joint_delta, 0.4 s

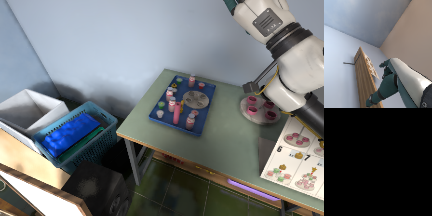R joints 22 71 126 -15 -15 23, 529 -315 497, 97 -23 12, 13 84 52, 72, tips 15 -12 123, 15 105 124, 6 43 74, -10 40 66, -22 39 59. Torso joints 236. Base. Head -14 37. Camera 146 -34 575, 68 -19 -71, -24 -97 2

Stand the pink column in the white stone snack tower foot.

R499303565703282324499t500500500i500500500m500499501r500500500l500500500 E500500
